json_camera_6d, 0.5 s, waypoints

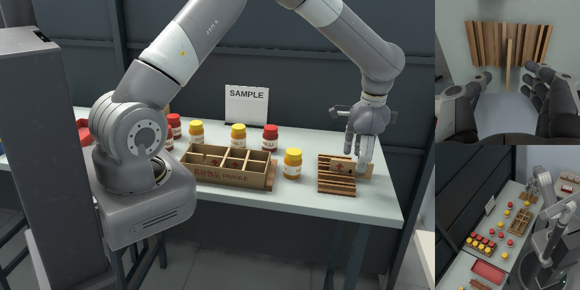R 400 36 1005, 3 83 55, 26 -54 80, 64, tips 0 -45 176, 30 43 178, 0 43 178, -30 43 178. Camera 591, -1 -88 -48
{"arm": {"position": [0.400, 0.036, 1.005], "rotation": [-0.966, -0.116, 0.231, 0.257, -0.541, 0.801], "gripper": 0.064, "thumb": [0.000, -0.045, 0.176], "index": [0.030, 0.043, 0.178], "middle": [0.000, 0.043, 0.178], "ring": [-0.030, 0.043, 0.178]}}

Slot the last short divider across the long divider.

{"arm": {"position": [0.400, 0.044, 1.013], "rotation": [-0.966, -0.117, 0.231, 0.257, -0.548, 0.796], "gripper": 0.048, "thumb": [0.000, -0.036, 0.176], "index": [0.030, 0.033, 0.178], "middle": [0.000, 0.033, 0.178], "ring": [-0.030, 0.033, 0.178]}}
